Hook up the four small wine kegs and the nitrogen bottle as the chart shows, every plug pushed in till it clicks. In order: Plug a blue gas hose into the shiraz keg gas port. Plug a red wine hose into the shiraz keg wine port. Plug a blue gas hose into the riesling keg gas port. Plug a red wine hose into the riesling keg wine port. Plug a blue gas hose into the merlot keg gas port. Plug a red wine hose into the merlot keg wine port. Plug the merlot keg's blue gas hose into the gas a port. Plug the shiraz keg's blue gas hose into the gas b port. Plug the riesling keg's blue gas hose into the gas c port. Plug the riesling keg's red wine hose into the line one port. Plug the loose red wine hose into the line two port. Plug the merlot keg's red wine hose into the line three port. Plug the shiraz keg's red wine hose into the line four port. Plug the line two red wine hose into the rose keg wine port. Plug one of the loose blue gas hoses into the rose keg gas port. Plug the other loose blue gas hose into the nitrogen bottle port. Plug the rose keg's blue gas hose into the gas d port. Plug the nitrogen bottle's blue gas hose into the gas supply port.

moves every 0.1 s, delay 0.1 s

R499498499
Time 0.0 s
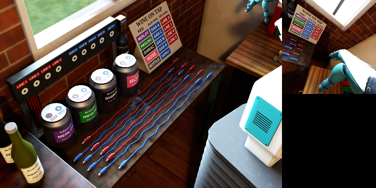C546 R646703584500600500441500581096t515488623i521606624m504606625r487607622l472604602e689691500

R499495499
R499488498e500491500
R500479498e500482499
R500471498e498476500
R499473498e496478501
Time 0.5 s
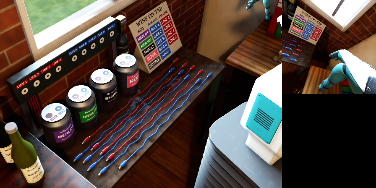C546 R646696584500600500441500581096t515488623i521606624m504606625r487607622l472604602e688686501

R499475499e497479501
R499479500e500479499
R499487499e502482497
hold
hold
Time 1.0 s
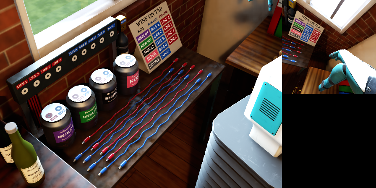C546 R646688584500600500441500581096t515488623i521606624m504606625r487607622l472604602e688677500

hold
hold
hold
hold
B500500504
B501501510
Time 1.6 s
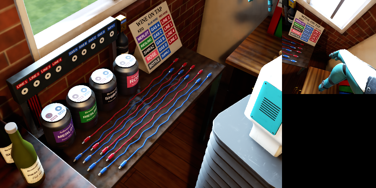C546 R646688584500600500441500581096t515488623i521606624m504606625r487607622l472604602e688677500

B502502517
B502502525
R498498500 B503502532
B503503539
B504504546
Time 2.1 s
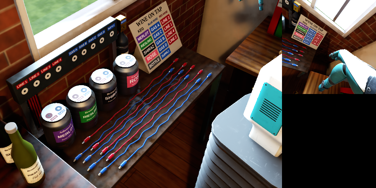C546 R630688587500600500435500576096t515488623i521606624m504606625r487607622l472604602e677677508

B504504553
B505505558
B506506564
B506506569
B506506573
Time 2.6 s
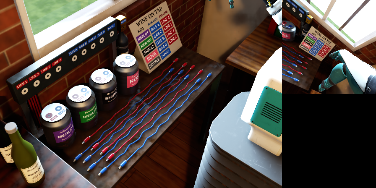C546 R590688588500600500421500561096t515488623i521606624m504606625r487607622l472604602e650677521

B506506578
B507507581
R500498498 B507507584
B507507586
B507507588
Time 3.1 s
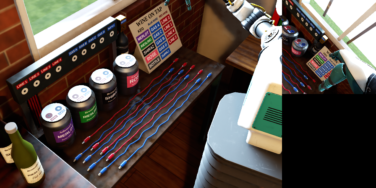C546 R534688576500600500407500536096t515488623i521606624m504606625r487607622l472604602e610677528

B508508589
B508508588
B508508590
B507507587
B507507586
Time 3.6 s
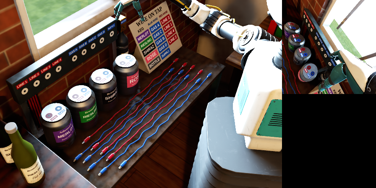C546 R474688541500600500400500502096t515488623i521606624m504606625r487607622l472604602e567678523

B507507584
B506507581
B506506576
B506506573
B506506569
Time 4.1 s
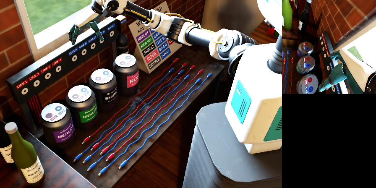C546 R440688502500600500403500476096t515488623i521606624m504606625r487607622l472604602e531677508

B505506565
B505505559
B505504552
B504503546
B503503540
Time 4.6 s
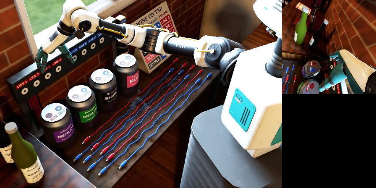C546 R419688462500600500411500454096t515488623i521606624m504606625r487607622l472604602e509677490

B503503533
B502502525
B502501518
B501501511
hold
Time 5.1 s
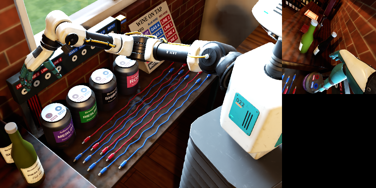C546 R414688447500600500415500447096t515488623i521606624m504606625r487607622l472604602e500677482

hold
hold
R500511498500505499500t500509501i500491501m500491500r500491500l500493504
R498526496501510499500t500512501i500488501m500488500r500488500l500491505
R498541494501514498500t500513501i500487500m500488500r500488500l501491504
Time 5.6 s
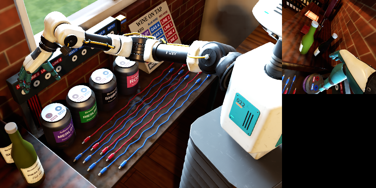C546 R413691446501600500413501450092t515493624i521599626m504601625r488601622l472601604e501680481

R499546494501517497500t500512500i500489500m500488500r500488500l501490504
R502549493501520497500t500512500i500488500m500488500r500488500l500492502
R505547493501520498500t500512500i500487500m500488500r500488500l500484502
R509543492502520499500t500512500i500488500m500488500r500488500
R513541492502520499500t500510500i500488500m500488500r500488500l500489500
